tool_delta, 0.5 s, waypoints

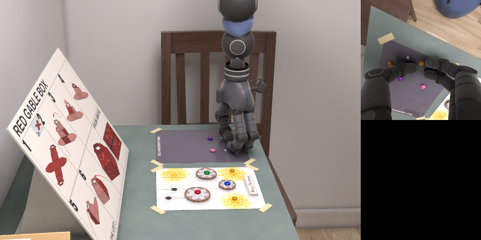R 139 622 1205, 1 100 0, 39 0 -92, 16, tips 0 -20 159, 15 19 161, -15 18 160. Base. Camera 1426, 0 42 91, 100 -1 0

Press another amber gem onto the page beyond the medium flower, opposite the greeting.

R500500503500500500490t500505500i500495500m500495500 B500500500
